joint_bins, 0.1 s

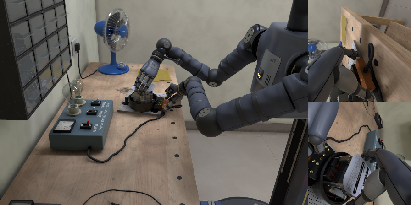R joints 20 36 6 103 -113 90 107, 537 -331 112, 41 -9 -91, 23 97 0, 96, tips 13 -19 118, 21 111 121, 5 110 122, -13 112 119, -28 102 103. L joints 55 -14 -90 79 21 -48 -11, 426 -310 39, 64 -14 -76, 21 98 -1, 96, tips 16 10 124, 24 -104 125, 7 -105 126, -10 -41 59, -22 -40 53. Torso joints 658. Camera 553 884 646, -5 -89 -45, -100 4 3

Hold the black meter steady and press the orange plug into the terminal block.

132 129 129 129 130 132 131 255 129 129 129 128 126 129 128 128 128 128 128 128 128 128 128 129 133 129 140 127 121 131 255 128 128 128 128 128 128 128 128 128 128 128 129 128 128 128 128
